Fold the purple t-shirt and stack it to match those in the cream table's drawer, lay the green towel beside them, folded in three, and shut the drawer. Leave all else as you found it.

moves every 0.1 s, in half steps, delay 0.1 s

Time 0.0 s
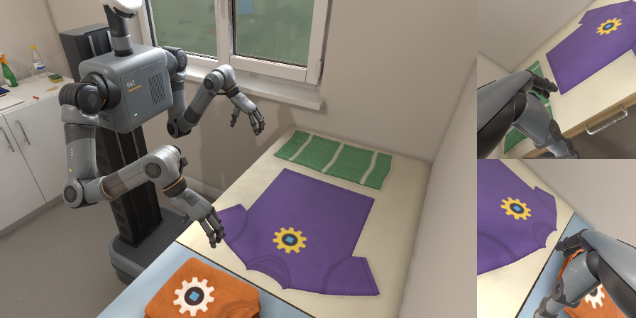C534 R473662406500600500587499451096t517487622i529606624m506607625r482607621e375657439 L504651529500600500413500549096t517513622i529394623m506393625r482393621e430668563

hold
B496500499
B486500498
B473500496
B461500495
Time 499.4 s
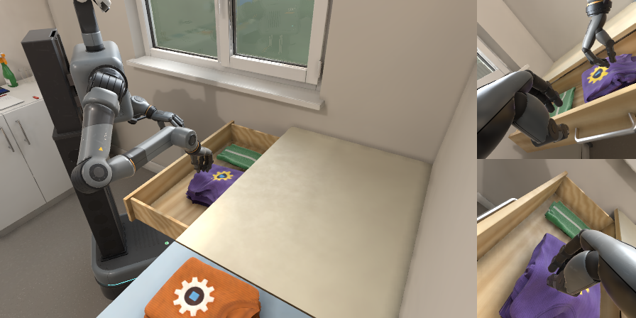C534 R456694521496600494552507585003t517537624i524557625m506557625r487557621e390637434 L422682571544589490413545520031t517477623i526430625m506429625r485429621e331636655

R505496510
R501498503501500498500
hold
hold
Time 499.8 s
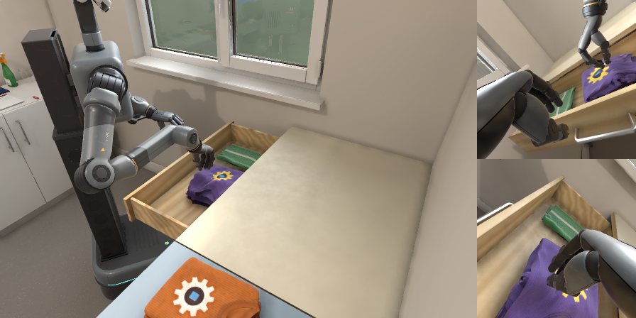C534 R457693523497600496552505585003t517537624i524557625m506557625r487557621e391638435 L422682571544589490413545520031t517477623i526430625m506429625r485429621e331636655

R505504510
R511510524499500502500
R518514535
R520518539497500501500
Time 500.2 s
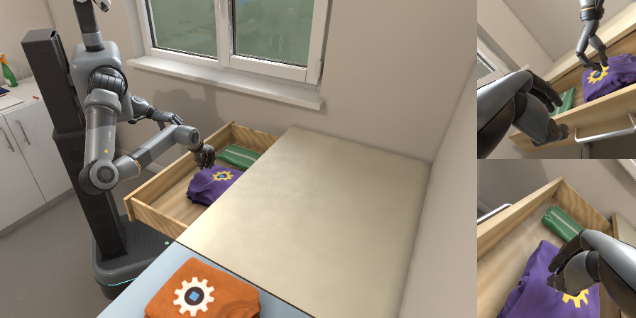C534 R459694527497600495552506585003t517537624i524557625m506557625r487557621e393641437 L422682571544589490413545520031t517477623i526430625m506429625r485429621e331636655

R518526535497502501500
R513532527
R506536516500500500500
R500536507
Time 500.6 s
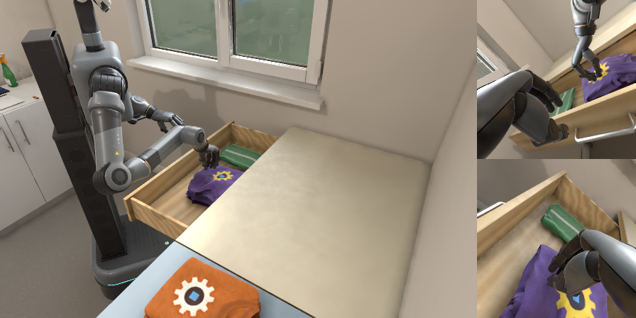C534 R462700534496600494552508585003t517537624i524557625m506557625r487557621e399647443 L422682571544589490413545520031t517477623i526430625m506429625r485429621e331636655

R499530502
R500520500500500500500
R500510500
hold
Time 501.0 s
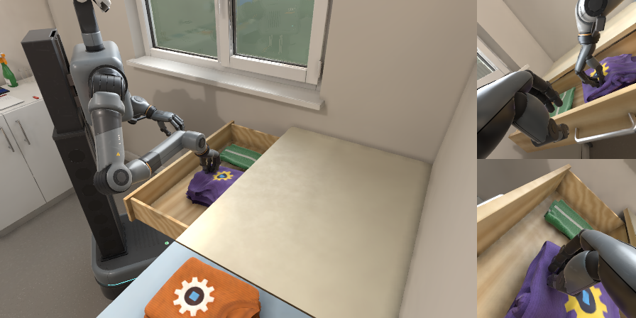C534 R462706534496600493552508585003t517537624i524557625m506557625r487557621e399649445 L422682571544589490413545520031t517477623i526430625m506429625r485429621e331636655

hold
R500500500
hold
R500502500
R500504500
R500506500
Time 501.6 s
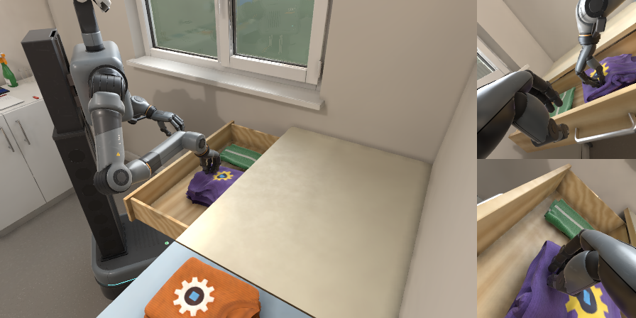C534 R462707534496600493552508585003t517537624i524557625m506557625r487557621e399649445 L422682571544589490413545520031t517477623i526430625m506429625r485429621e331636655

R500506500
R500506500
R498506499
R498506499
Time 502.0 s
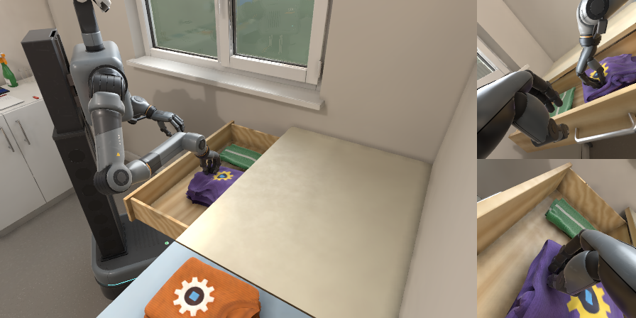C534 R462708534496600494552508585003t517537624i524557625m506557625r487557621e399649445 L422682571544589490413545520031t517477623i526430625m506429625r485429621e331636655

hold
Rt499500500
R500502500
hold
Ri500500499
Rt500498499i500502499m500502500r500502500
R499504497t500491499i501509499m500509500r499508500
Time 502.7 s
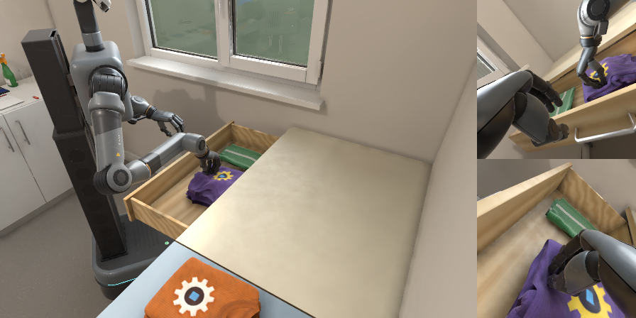C534 R462708534496600494552508585003t516537624i524556625m506557625r487557621e399650445 L422682571544589490413545520031t517477623i526430625m506429625r485429621e331636655

R497504493t500484499i502517500m500517500r499509499
R497502493t500476499i502524499m500521499r499513500
R496502495t501472499i503528499m500526499r499515500
R496504495t501471498i503527498m500527498r499513501
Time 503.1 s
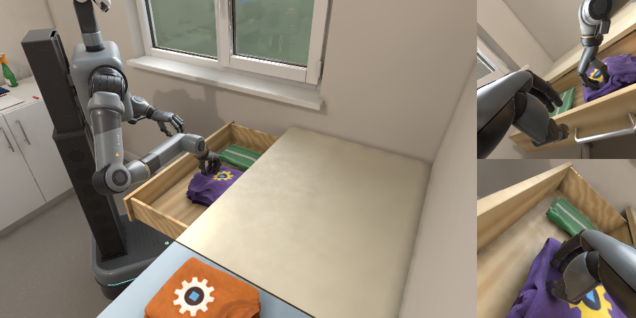C534 R462708533496600494552508585027t517526622i526569623m506570623r486566621e398649445 L422682571544589490413545520031t517477623i526430625m506429625r485429621e331636655

R496504495t501477498i502522498m500522498r499513500
R495506492t500483498i501513499m500514499
R495506492t499505502i499491502m500498502r500501500
R497504493t500527501i498477502m500487502
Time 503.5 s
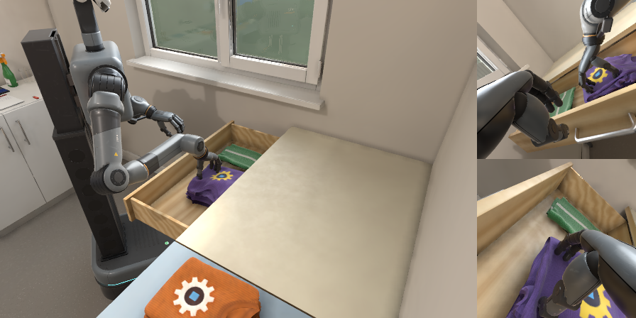C534 R461708532496600494552507585079t518500621i528595621m506595621r484582621e397648444 L422682571544589490413545520031t517477623i526430625m506429625r485429621e331636655

R497504493t502543496i497468499m500481501
R495504492t503540493i498473498m500483500
R495504492t502527493i498481497m500487499r500496500
R495504492t501510497i499489498m500488499r501491500
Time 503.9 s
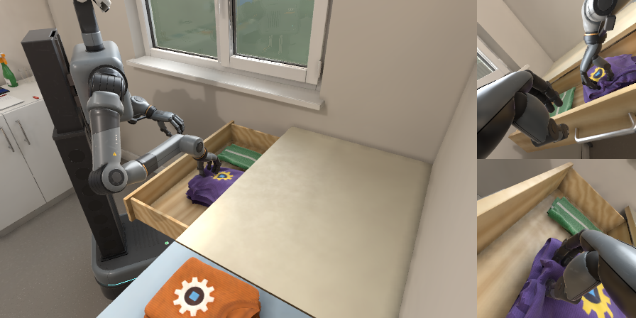C534 R460708531496600494552507585021t518535620i525567622m506579623r484580621e396648443 L422682571544589490413545520031t517477623i526430625m506429625r485429621e331636655

R495504492t499498501i499493499m500490500r501486500
R495504492t499492503i500497500m500494501r501487500
R495504492t499491503i500498501r501490500
R495504492t499492503m500498501
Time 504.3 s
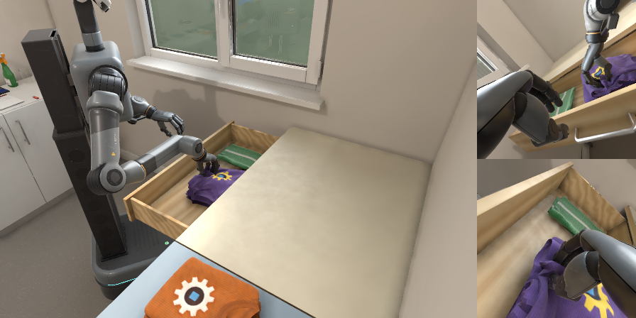C534 R460709530496600494552507585010t518539619i525562623m506568623r486567621e395647442 L422682571544589490413545520031t517477623i526430625m506429625r485429621e331636655

R495504492t499494502r500496499
R495506492t500495502i500500501
R495506492r500498500
Rt500497501r500498500
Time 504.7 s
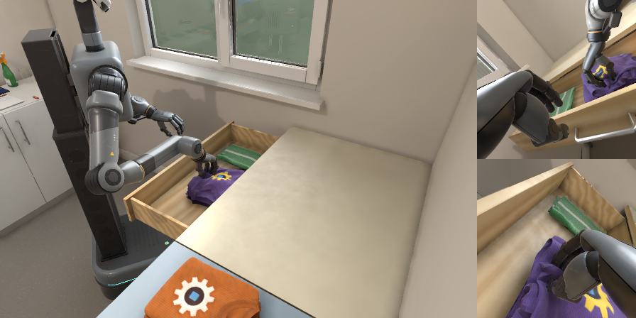C534 R459709529496600494552507585017t517531622i525562624m506568624r486561621e394646441 L422682571544589490413545520031t517477623i526430625m506429625r485429621e331636655

Rm500498500
Rr500498500
Rt500498501
hold
Rt500497500m500499500r500501500
R499506497t500492501i501507501m500505501r499508501
R500506500t499482501i502519501m500515501r498518501
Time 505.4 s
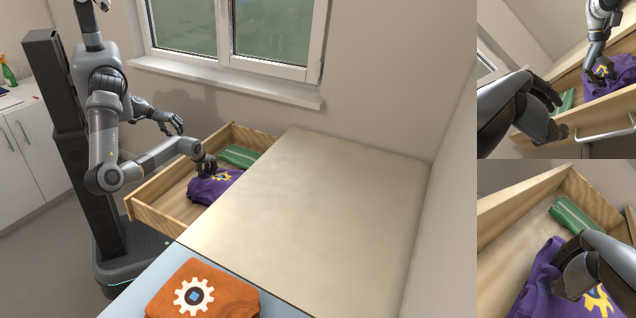C534 R459709529496600494552507585019t517529623i525562624m506567624r486559621e394646441 L422682571544589490413545520031t517477623i526430625m506429625r485429621e331636655

R501506503t499478500i502525500m500518500r498522500
R503506507t500480500i502524500m500520500
R505506508t500484499i502521499m500517500r499512499
R505508508t500489499i502518499m500514500r499509499
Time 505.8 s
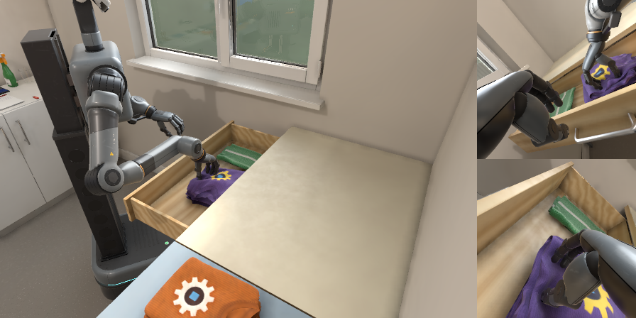C534 R459708529496600494552507585054t517510624i526579625m506581624r484580622e395646442 L422682571544589490413545520031t517477623i526430625m506429625r485429621e331636655

R505508508t500492499i502515498m500512500
R505508508i501512498 L502500501
R506506506t500497499i501510498
R504504505t500505501i500497501m500500501r500495500
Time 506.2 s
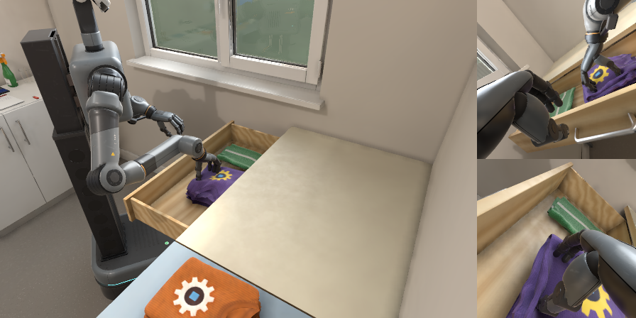C534 R460708531497600494552507585074t517501623i528591624m506592624r484589621e396647443 L422682571544589490413545520031t517477623i526430625m506429625r485429621e331636655

R505504508t500512501i499490501m500496501
R505504508t501519500i499485501m500493500
R504504505t501518499i499487500m500495500
R502504504i499489500m500495500r500496500
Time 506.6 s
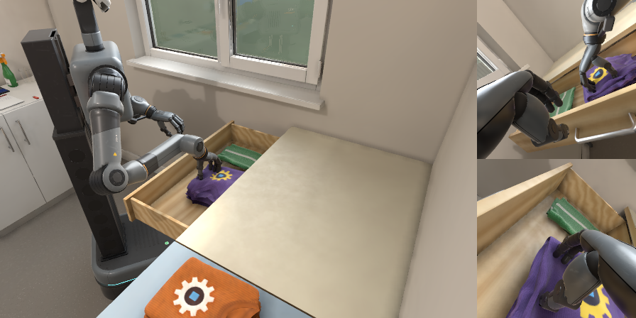C534 R461708532496600494552507585060t517510624i527587624m506587624r484584621e397648444 L422682571544589490413545520031t517477623i526430625m506429625r485429621e331636655

R502504504i499491500m500494501r501492500
Rt499501500m500494500r501491500
R500506500t499499500i500495500m500495500r501492500
Rr501494500
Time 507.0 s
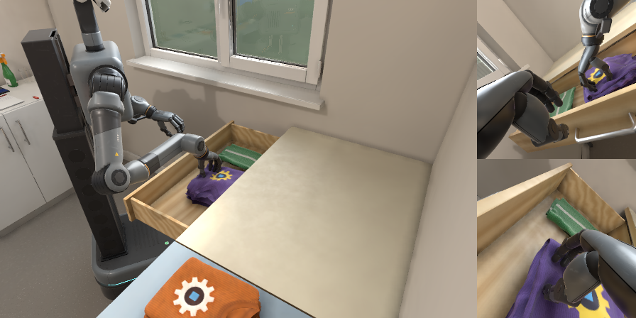C534 R462708533496600494552507585041t518521623i526577625m506580624r485577621e398649444 L422682571544589490413545520031t517477623i526430625m506429625r485429621e331636655

Rt500498500m500497500
R499504497r500497500
hold
hold
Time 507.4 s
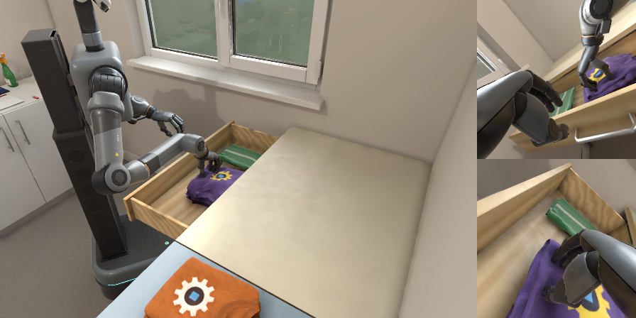C534 R462708534496600494552507585041t517519623i526576625m506577624r485570621e398649445 L422682571544589490413545520031t517477623i526430625m506429625r485429621e331636655

Rt500499501
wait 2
R502504501r500499500
R504504505
R505504508i500498500 L500500500
R506504509m500499501r500499500
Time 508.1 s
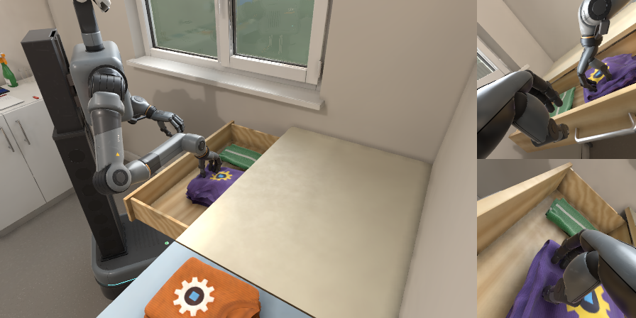C534 R462708534496600494552507585040t517518624i526574624m506575624r485569621e398649445 L422682571544589490413545520031t517477623i526430625m506429625r485429621e331636655

R508504510
R507504512t500501500i500500501m500500501r500499500
R507502512t500502500r500499500
R509502513i500501501m500501501r500499500
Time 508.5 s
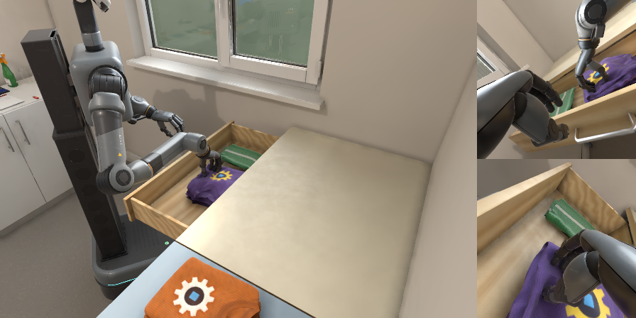C534 R463708536496600494552508585036t517518624i526569624m506572624r486568621e400651447 L422682571544589490413545520031t517477623i526430625m506429625r485429621e331636655

R508504510t500503499r500498500
R506504509i500501500m500500501r500498500
R505502508t500503499r500498500
Rt500502500
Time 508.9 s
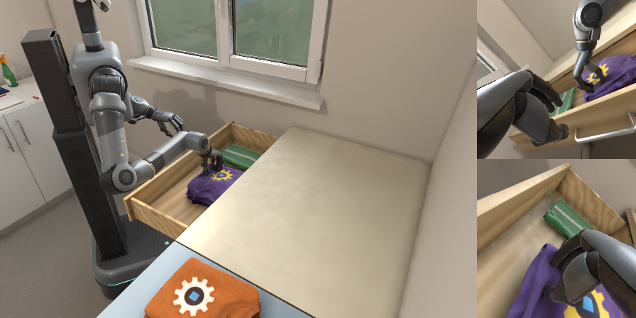C534 R464708538496600494552508585032t517520623i525567624m506570624r486566621e402652448 L422682571544589490413545520031t517477623i526430625m506429625r485429621e331636655

hold
Rm500502500
Ri500502500m500501500r500499500
Rt500501500
Ri500502501
hold
R502502501
Rm500501501
Rt500501500i500502500
hold
Rt500502500r500499500
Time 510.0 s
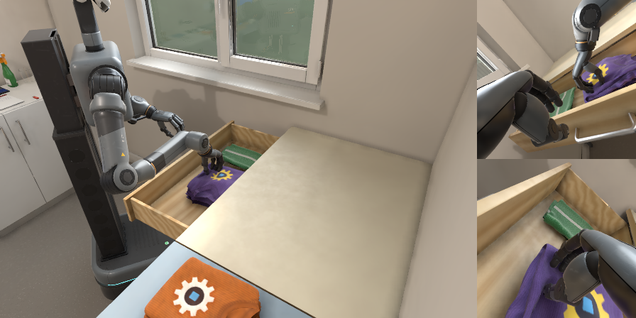C534 R465708539496600494552508585029t517522623i525566624m506569624r486564621e402652449 L422682571544589490413545520031t517477623i526430625m506429625r485429621e331636655

hold
hold
Ri500501501
hold
Rm500501501
hold
Rr500499500
Rt500502500i500501500m500501500
hold
hold
Rm500500501
hold
hold
Ri500500501r500499500
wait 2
Rt500502500m500499500r500499500
hold
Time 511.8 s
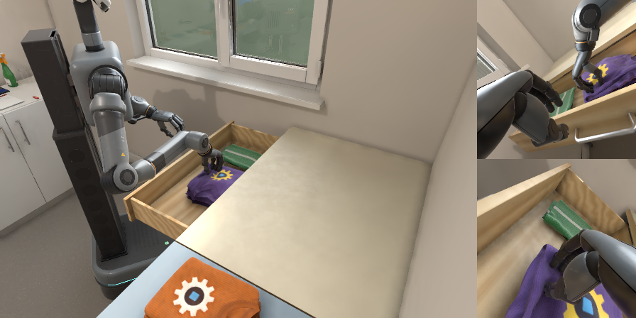C534 R465708539496600494552507585025t517525624i525565625m506567624r486562621e402652449 L422682571544589490413545520031t517477623i526430625m506429625r485429621e331636655

hold
Rt500502500i500499500r500499500
hold
hold
Rm500499500r500499500
Rt500502500
hold
hold
Ri500499500m500499500r500499500
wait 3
Rt500501500i500499500
hold
hold
Rt500502499m500499500r500499500
hold
hold
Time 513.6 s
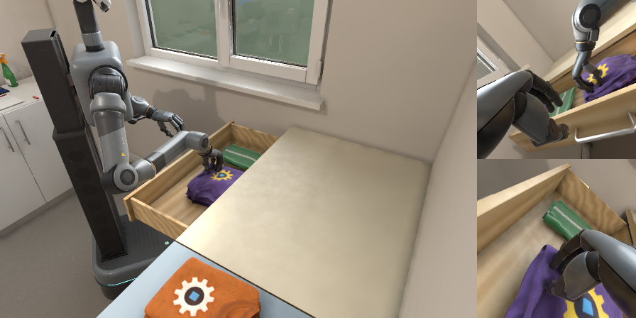C534 R465708539496600494552507585019t517529623i525563625m506565624r486558620e402652449 L422682571544589490413545520031t517477623i526430625m506429625r485429621e331636655

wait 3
R498482499
R501458498
R510440488500504500500
R523432475499508502500t500497501i500504500m500503501r499509500
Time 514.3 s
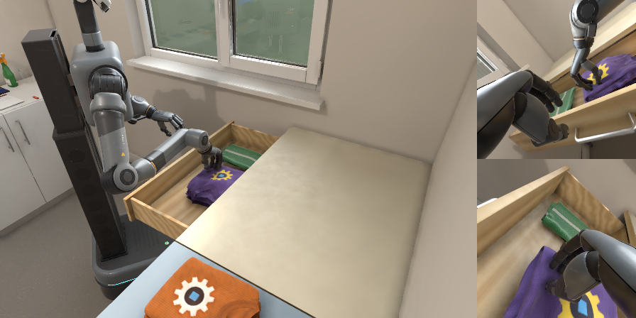C534 R465704538496600493552508585018t517529623i525563625m506565624r486558620e403651448 L422682571544589490413545520031t517477623i526430625m506429625r485429621e331636655

R535436456499514502500t500492501i501510500m500508501r499513500
R545444444499518502500t500486500i501515500m500513500r498518501
R549450438497518501500t500483500i502517500m500516500r498519500
R550452437497520501500t500482500i502517500m500517500r499515501
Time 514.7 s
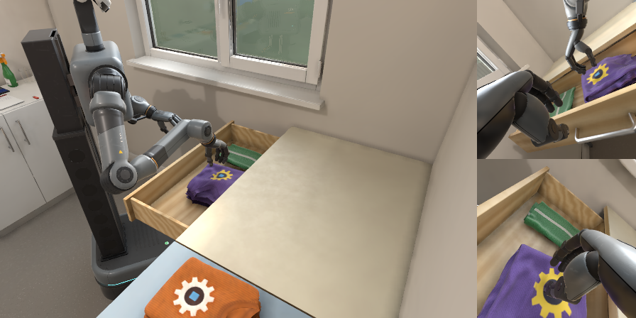C534 R472691530494600494560509579033t517522624i526572625m506572625r485570621e405646443 L422682571544589490413545520031t517477623i526430625m506429625r485429621e331636655

R547454433500522500500m500512500r499512500
R542458430501524498500
R538460425500526496500
R536462421500528496500e473492487
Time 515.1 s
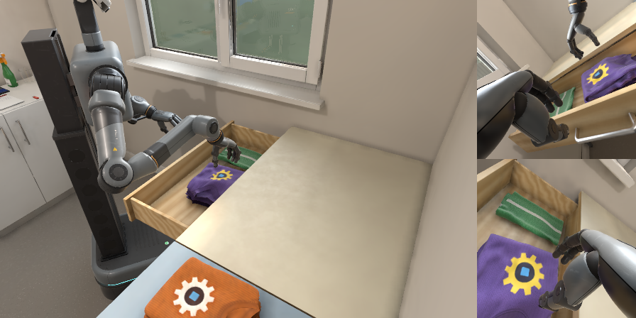C534 R482681515493600495572508568067t517505624i527588625m506588625r484587621e404641439 L422682571544589490413545520031t517477623i526430625m506429625r485429621e331636655

R534462420503528495500r500501500
R534464420503528495500
R533464419502528494500
R533466419502528494500
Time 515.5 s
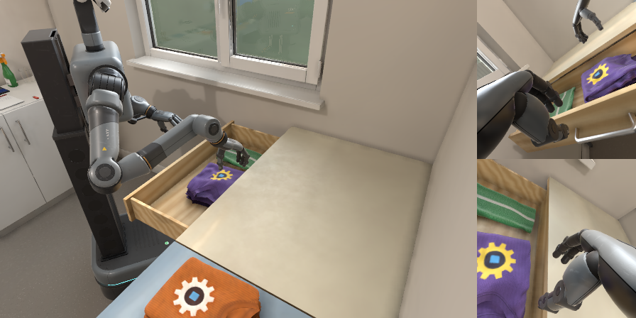C534 R490673498496600498585504552068t517504624i527589625m506589625r484589621e398639436 L422682571544589490413545520031t517477623i526430625m506429625r485429621e331636655

R528468418502528494500
R521470419502530494500
R510476417500530496500
R504480415499530494500
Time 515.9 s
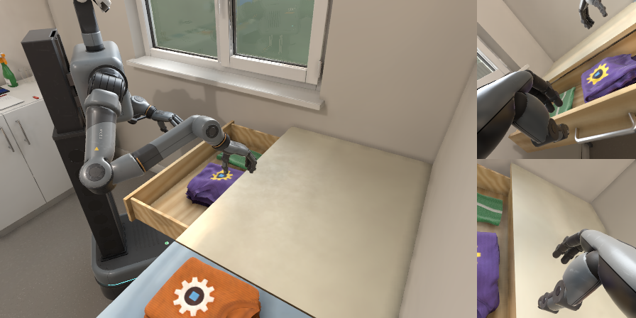C534 R497666480500600501595499532068t517504624i527589625m506589625r484589621e394639435 L422682571544589490413545520031t517477623i526430625m506429625r485429621e331636655

R501482416499528494500
R500482417499528494500
R500482417500530493500
R500482417500528493500
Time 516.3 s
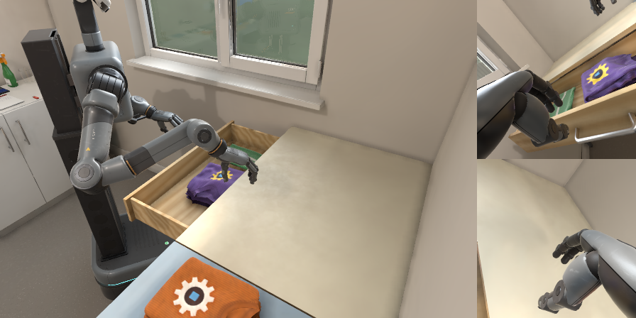C534 R497661461504600500599496510068t517504624i527589625m506589625r484589621e388639435 L422682571544589490413545520031t517477623i526430625m506429625r485429621e331636655

R501484425499526494500
R500486436498522496500
R501490451499518497500
R500492467499512497500
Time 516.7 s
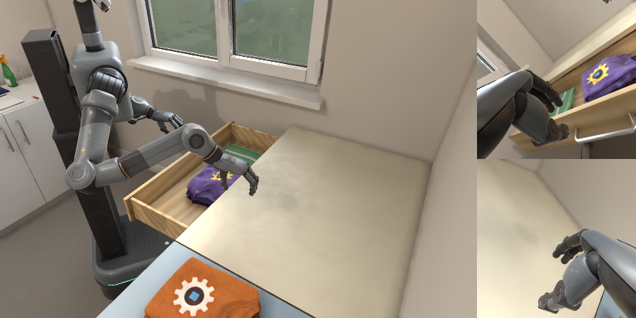C534 R498658445509600499599491491068t517504624i527589625m506589625r484589621e384640436 L422682571544589490413545520031t517477623i526430625m506429625r485429621e331636655

R501496484
R500500496500502500500
R500500500
hold
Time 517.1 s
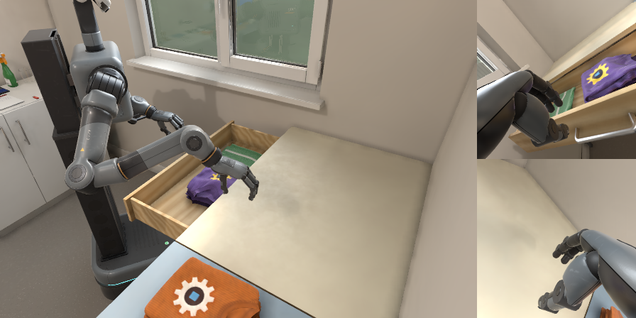C534 R498657440510600499598490485068t517504624i527589625m506589625r484589621e384640436 L422682571544589490413545520031t517477623i526430625m506429625r485429621e331636655

L498504499500502500500t500498500i500503500m500503500r500504500
L490524496501506498500t500496500i500505500m500505500r501506500
L481548493499510497500i500505500m500505500
L478558491498510496500t500496500i500505500m500505500r501506500e495502497
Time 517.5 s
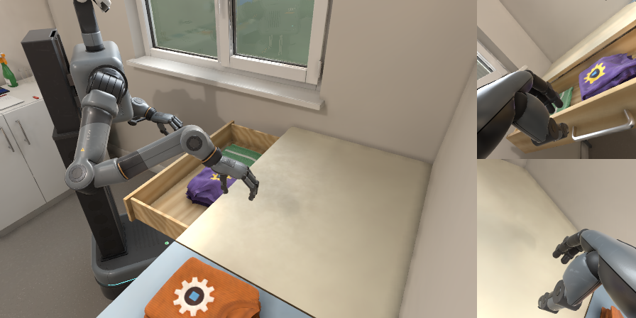C534 R498657440510600499598490485068t517504624i527589625m506589625r484589621e384640436 L421685571545589489414546523025t517474623i525433625m506433625r486433621e330636655

L479560489498510496500t500497500i500505500m500505500r501506500
L483560489498512496500t500497500i499505500m500505500r501506500
L485560490498510496500t500497500i499505500m500505500r501506499
L491560492498506496500t500496500i499506500m500505500r501506499
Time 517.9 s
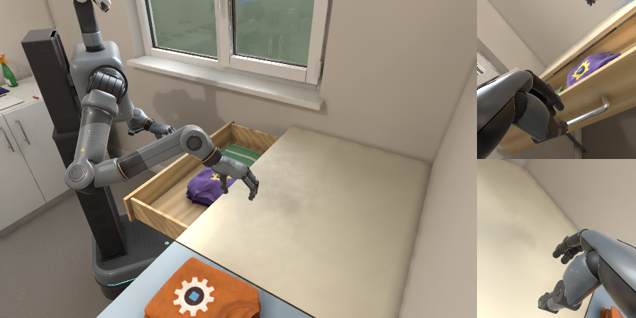C534 R498657440510600499598490485068t517504624i527589625m506589625r484589621e384640436 L417698568546587484418549529016t517471623i525439625m506439625r486440621e330637653

L494560494498502496500t500496500i499506500m500505500r501506500
L499562494498500496500t500496500i499506500m500506500
L502558494498500496500t500496501i499506500m500506500r500504500
L510538492t500496500
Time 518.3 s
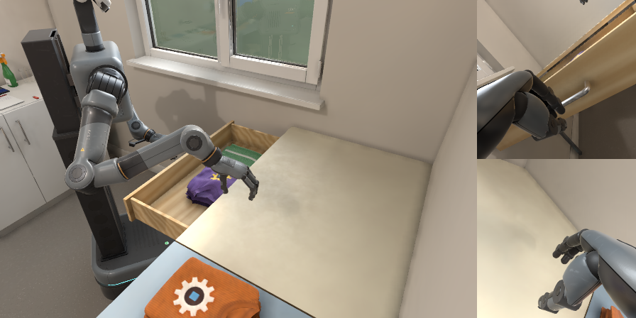C534 R498657440510600499598490485068t517504624i527589625m506589625r484589621e384640436 L416712567549585482420552529005t517466623i524445625m506445625r487447621e332642650

L515516491t500495500
L510504492t500494499i500501499
Lt500495500m500501500
L500500500t500497499i500502499m500502499
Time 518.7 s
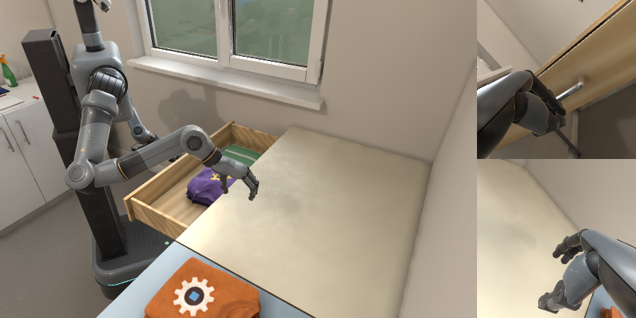C534 R498657440510600499598490485068t517504624i527589625m506589625r484589621e384640436 L418715565550585482420553529000t517461624i524449625m506448625r487449621e335646648

Lt502486494i499509496m500505497
L502500501t502481492i499513495m500506497
L508500495t501490496i499507497m500503499
L516500489499500497500t501499500i500502499m500500501
L522500488t501500500
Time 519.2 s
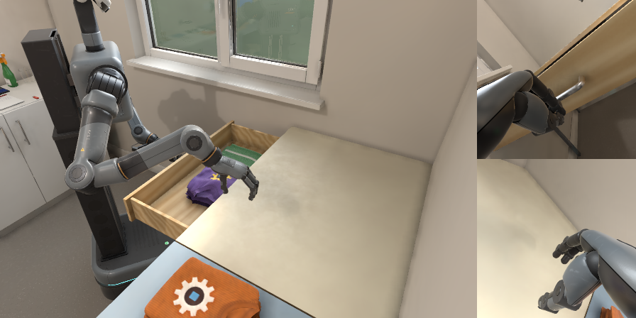C534 R498657440510600499598490485068t517504624i527589625m506589625r484589621e384640436 L419715565549585482420553529000t516458622i524449625m506450624r487449621e335646647

L524498489
L526498486500502500500t500499499m500500499
L529500481i500502500
L537500476499502497500e527520484
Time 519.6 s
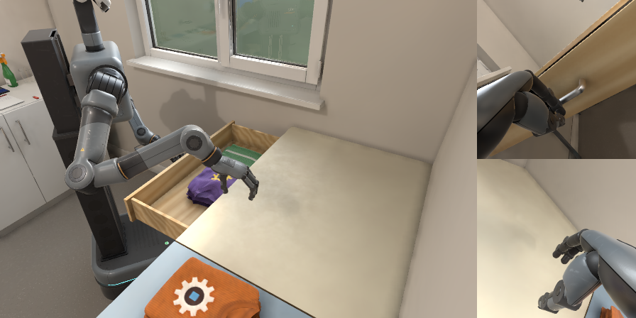C534 R498657441510600499598490485068t517504624i527589625m506589625r484589621e384640436 L423715562550584481421554529000t517460623i524449624m506452624r487449621e337649645

L543500473m500498501e531522482
L548498469i500502499
L554498468498502499500
L556500464
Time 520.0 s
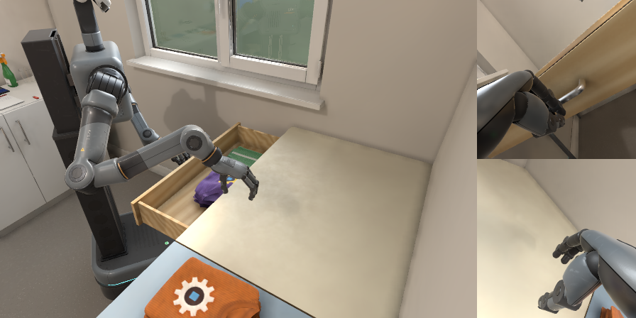C534 R498657441510600499598490485068t517504624i527589625m506589625r484589621e384640436 L432715556551584481422555530000t517461623i524449625m506452623r487449621e343654640

L559500464499502497500
L559500464499502497500t501497500i500502499
L561500463t500497500
L561498463499502497500
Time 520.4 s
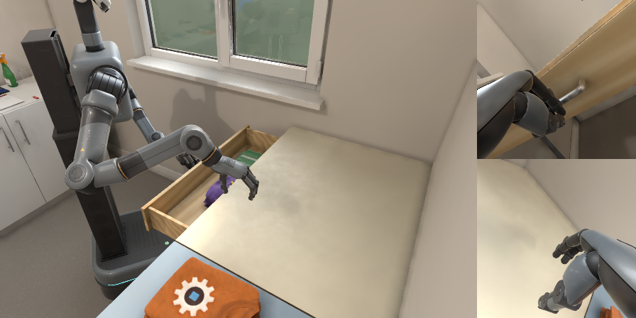C534 R498657440510600499598490485068t517504624i527589625m506589625r484589621e384640436 L444715549552583479423556530000t517461623i524449624m506452623r487449621e351660633

L560498465t500497499
L559500464499502497500
L559500464
L558500465498504499500
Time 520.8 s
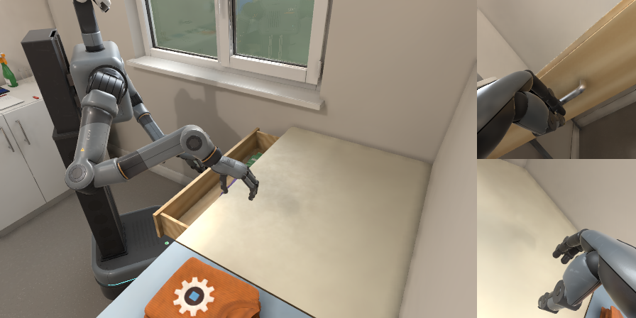C534 R498657440510600499598490485068t517504624i527589625m506589625r484589621e384640436 L457715541554581478425558531000t517460623i524449624m506452623r487449621e361663625

L558500465e558498468
L558500465499502497500
L556500467
L554500468501502498500
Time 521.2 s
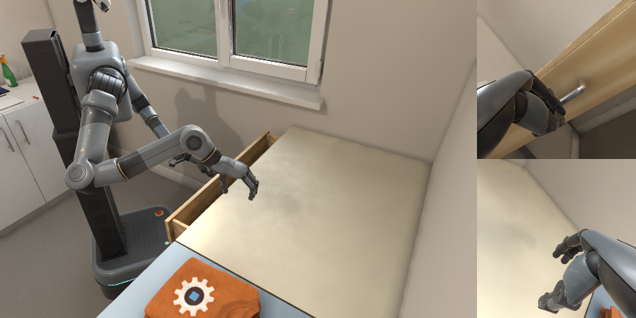C534 R498657440510600499598490485068t517504624i527589625m506589625r484589621e384640436 L470715533554580476426559532000t517460623i524449624m506452623r487449621e373663617

L550500470498502499500
L543500473498502499500
L539500475
L535500479
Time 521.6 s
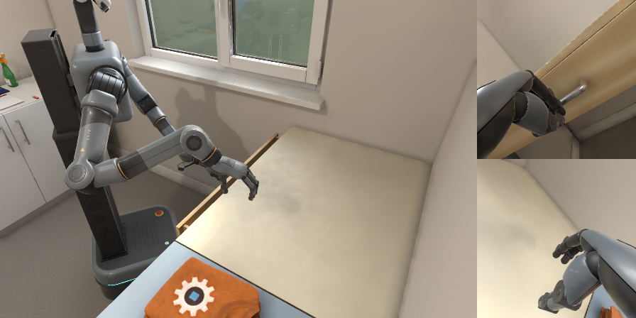C534 R498657440510600499598490485068t517504624i527589625m506589625r484589621e384640436 L481715527555580475427561532000t517460623i524449624m506452623r487449621e384661610

L531500482501502498500
L526500486
L519500488
L513500491498500499500
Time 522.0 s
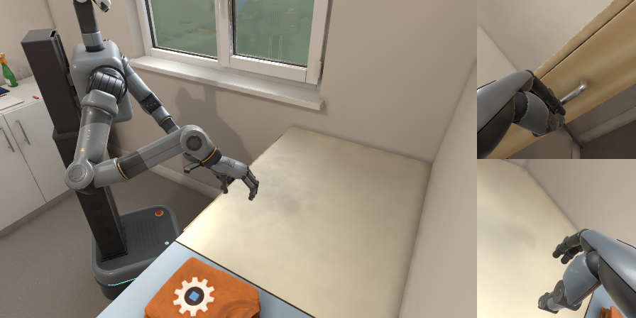C534 R498657440510600499598490485068t517504624i527589625m506589625r484589621e384640436 L487715523556579475428561533000t517460623i524449624m506452623r487449621e391658604

L509500494
hold
L503500499
hold
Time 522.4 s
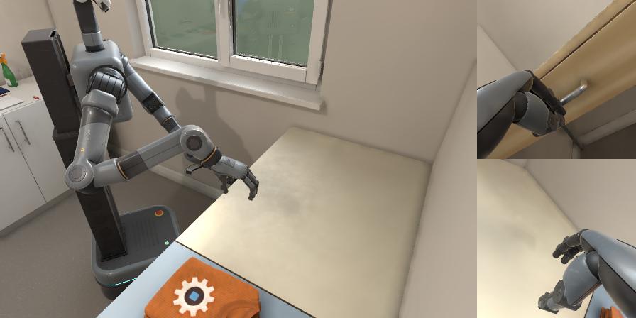C534 R498657440510600499598490485068t517504624i527589625m506589625r484589621e384640436 L489715521556579475429562533000t517460623i524449624m506452623r487449621e393657603

hold
L504500498
L508500495
L509500494
L510500495
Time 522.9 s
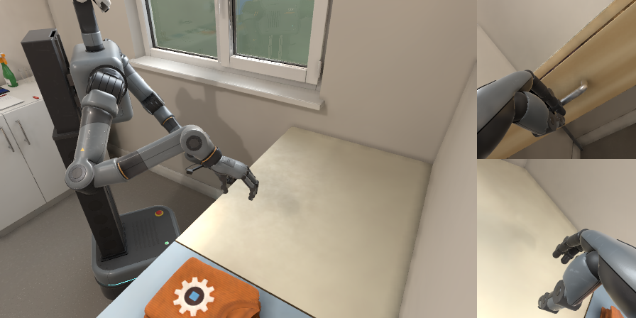C534 R498657440510600499598490485068t517504624i527589625m506589625r484589621e384640436 L490715521556579475428562533000t517460623i524449624m506452623r487449621e394656602

L510500495e519488493
L512500493e520486494
L512502493e520488491
L512502493e515488491
